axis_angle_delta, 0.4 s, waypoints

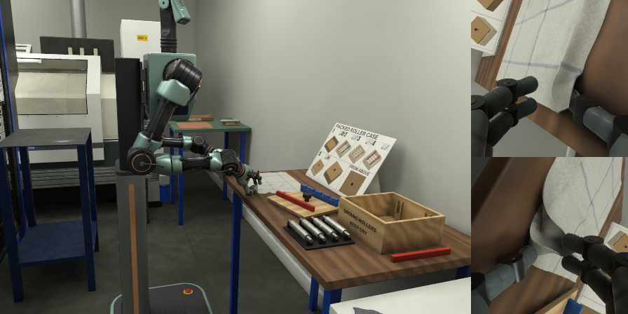R 392 -128 31, 66 43 -61, 40 49 78, 22, tips 0 -20 145, 12 19 146, -12 19 147. L 392 131 30, 77 -42 -48, -60 -22 -77, 22, tips 0 20 145, 12 -19 147, -12 -19 147. Base. Camera -140 -1494 525, 30 92 -24, 95 -30 3

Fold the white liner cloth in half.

right position: -0.8 -0.2 0.1; thumb: 0.0 0.0 0.0; index: 0.0 0.0 0.0; middle: 0.0 0.0 -0.1
left position: -0.7 0.2 0.1; gripper: 2.2; thumb: 0.0 0.0 0.0; index: 0.0 0.0 0.0; middle: 0.0 -0.1 0.0
base: 0.0 0.0 0.0
